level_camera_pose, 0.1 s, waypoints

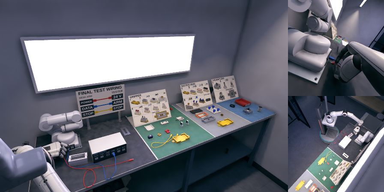R -563 900 891, 28 87 40, 81 -44 38, 0, tips 24 55 155, 26 81 157, 9 64 89, -15 62 79, -31 60 72. Base. Camera 921, 1 42 91, 100 -2 0
R359725473528587540581456538000t500500500i500500500m500500500r500500500l500500500 B500500500

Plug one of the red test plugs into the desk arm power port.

R358725476528587540581456538000t501508496i501492496m500500499
